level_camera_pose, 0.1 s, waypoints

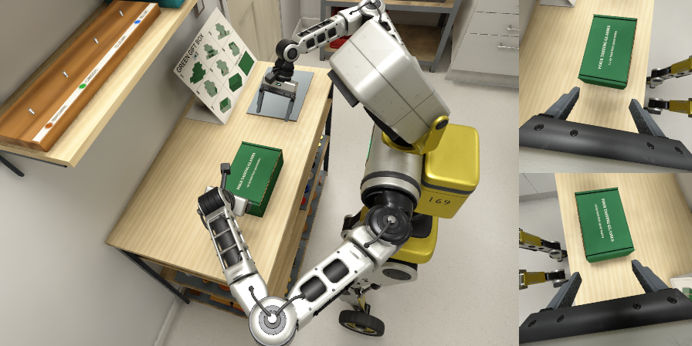R -62 841 818, -32 85 -43, -92 -17 35, 90. L -185 841 491, 2 85 53, 92 19 -34, 89. Base. Camera 1892, -11 82 56, 99 13 0
R484710454468585457408483535090 L454710373502585553592519466089 B500500500

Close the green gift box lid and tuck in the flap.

R484711455469585458408483535090 L453711372503585552592518466089
